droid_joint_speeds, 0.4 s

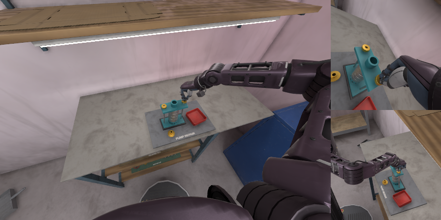R joints 112 54 -125 107 93 -33 7, 513 -161 1107, 0 0 -100, 73 69 0, 0, tips 13 33 105, 20 43 106, 5 44 105, -8 34 55, -18 33 50. Torso joints 803. Base. Head -7 52. Camera 126 -12 1518, 62 -7 -78, -12 -99 0

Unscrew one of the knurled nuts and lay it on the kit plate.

[-0.11, 0.05, 0.17, 0.06, -0.30, -0.12, 0.33, 0.61, 0.000, -0.026, 0.000, -0.001, 0.024, -0.001, 0.000, 0.026, 0.000, 0.000, 0.000, 0.000, 0.000, 0.000, 0.000, 0.002, 0.000, 0.000, 0.000, 0.00, 0.00]
